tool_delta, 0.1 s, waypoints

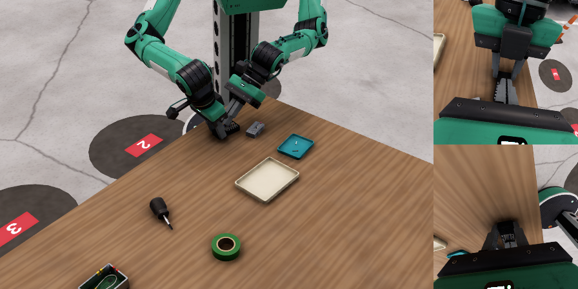R -11 811 1114, 27 94 20, -60 0 80, 34. L 14 792 1139, -56 71 -42, -61 0 80, 2. Camera 1651, -1 61 79, 100 2 0

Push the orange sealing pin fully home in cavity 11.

R503501511500500500490 L503499497499501501502
